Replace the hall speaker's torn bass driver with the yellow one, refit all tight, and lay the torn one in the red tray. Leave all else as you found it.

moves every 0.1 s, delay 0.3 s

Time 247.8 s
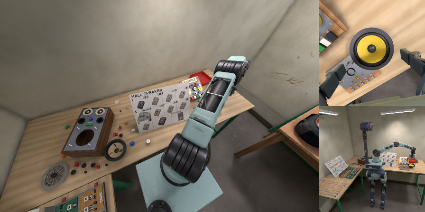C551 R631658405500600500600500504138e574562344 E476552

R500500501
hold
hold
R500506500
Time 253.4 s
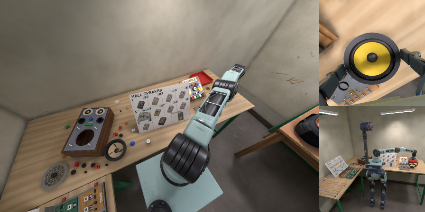C551 R636670409500600500600500504138e580584343 E476552

R500500500500500500486
hold
R500500500
hold
hold
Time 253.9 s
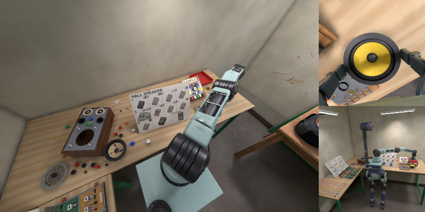C551 R636671409500600500600500504138e580584343 E476552

hold
hold
hold
R500500500
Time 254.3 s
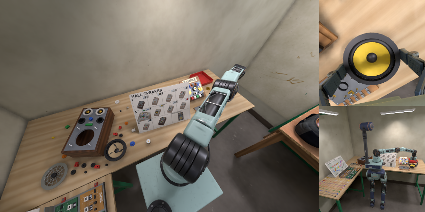C551 R636671409501600500600499504133e580584343 E476552

R500495500
R500488500
R500477500
R500471500
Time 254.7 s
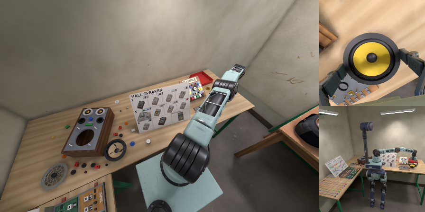C551 R636671409501600500600499504133e580584344 E476552

R500470501
R500475500
R500485500
R500494500
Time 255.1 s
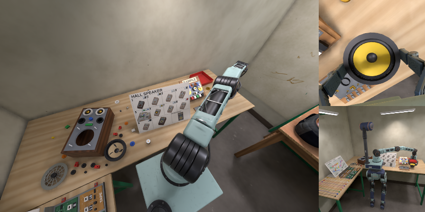C551 R636663409500600500600500504133e580578343 E476552

hold
hold
R492496493
R484494487
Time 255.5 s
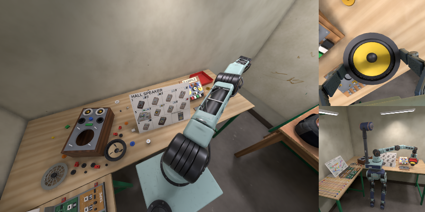C552 R636657409500600500600500504133e579575343 E476552

R475490481
R469489475
R464489471
R460488467
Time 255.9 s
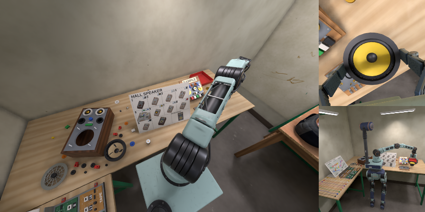C552 R633657406500600500600500504133e576564343 E476552

R458488466
R458488466
R459489467
R460489467
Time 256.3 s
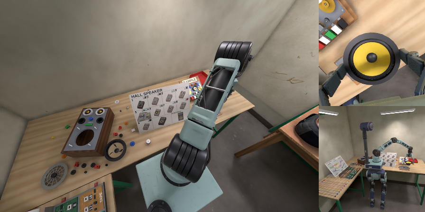C552 R618653395501600501600499504133e565539339 E476552

R459489467
R459488467
R459489468
R457489469
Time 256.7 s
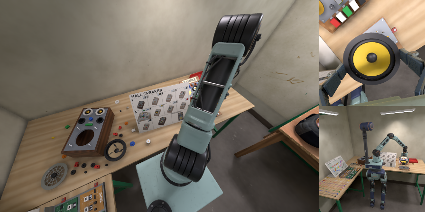C552 R600648380501600501600499504133e553522330 E476552

R455489472
R453490478
R450491482
R450491484
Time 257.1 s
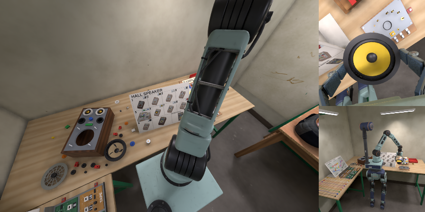C551 R582644366501600501600499504133e543510319 E476552

R449491485500500501500
R449491485
R449491485
R449491485
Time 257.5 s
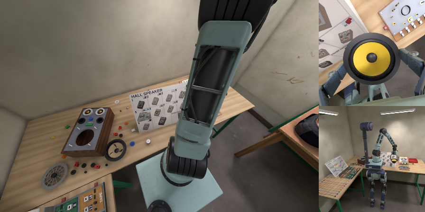C552 R564641358501600500600499504133e533503308 E476552

R449491485
R449491484
R450491484
R449492484
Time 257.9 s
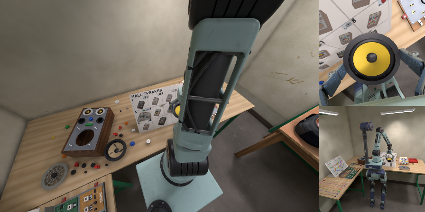C551 R539637350501600501600499504133e525499297 E476552

R449493484
R449494482499500502500
R449495481
R449496481
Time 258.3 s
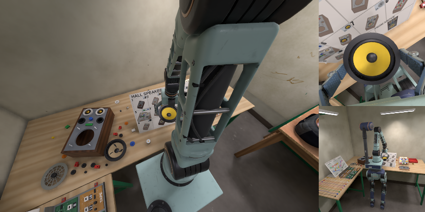C551 R517634343502600501600498504133e522496287 E476552

R450496481
R449496481
R450496481
R449497482
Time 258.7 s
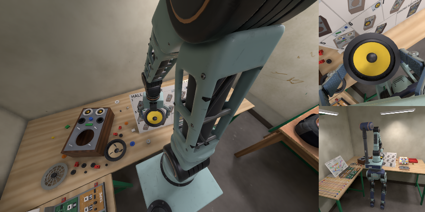C551 R495633335501600500600499504133e520496283 E476552

R448497485
R447498489
R446498491
R446499493
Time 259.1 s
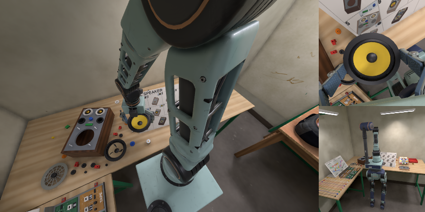C551 R477632327501600500600499504133e515496284 E476552

R446499493
R446499493
R448498493
R448498493
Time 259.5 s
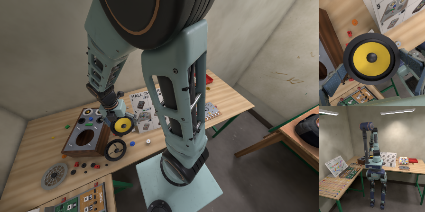C551 R454631322501600500600499504133e504499290 E476552

R447499493
R447499493
R447499493
R448498493
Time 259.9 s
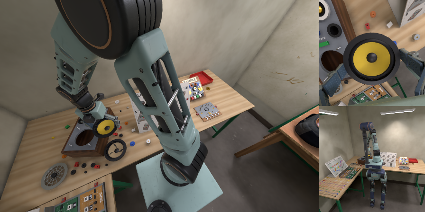C551 R428631319501600500600499504133e490505295 E476552

R450502494
R454510494
R466520496
R482527498
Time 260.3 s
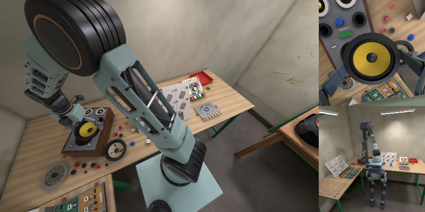C551 R405632315501600500600499504133e476514297 E476552

R495529500
R500523500
R501515500
hold
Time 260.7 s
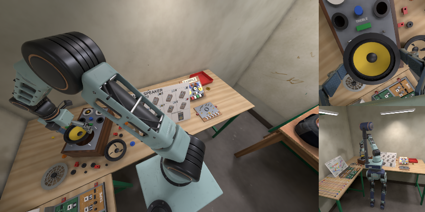C551 R390640313501600500600499504133e463525299 E476552

hold
hold
hold
R500502500
